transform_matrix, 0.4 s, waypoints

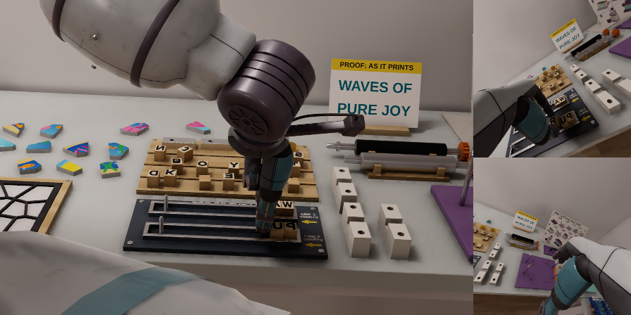R 774 -385 313, 0 0 -100, 100 0 0, 119, tips 21 -14 152, 30 130 154, 6 130 155. L 733 -49 52, 1 0 -100, -91 -42 -1, 6, tips 22 -40 153, 24 -78 154, 9 -56 78. Camera 26 -273 502, 84 32 -45, 37 -93 5
right matrix: 0.000 1.000 0.000 0.774 1.000 0.000 0.000 -0.385 0.000 0.000 -1.000 0.313; gripper: 0.119; thumb: 0.021 -0.014 0.152; index: 0.030 0.130 0.154; middle: 0.006 0.130 0.155
left matrix: 0.424 -0.906 0.007 0.733 -0.906 -0.424 0.004 -0.049 -0.001 -0.008 -1.000 0.052; gripper: 0.006; thumb: 0.022 -0.040 0.153; index: 0.024 -0.078 0.154; middle: 0.009 -0.056 0.078

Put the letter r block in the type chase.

right matrix: 0.000 1.000 0.001 0.774 1.000 0.000 0.000 -0.385 0.000 0.001 -1.000 0.313
left matrix: 0.424 -0.906 0.004 0.733 -0.906 -0.424 -0.003 -0.051 0.005 -0.003 -1.000 0.036; gripper: 0.000; thumb: 0.022 -0.050 0.150; index: 0.025 -0.068 0.151
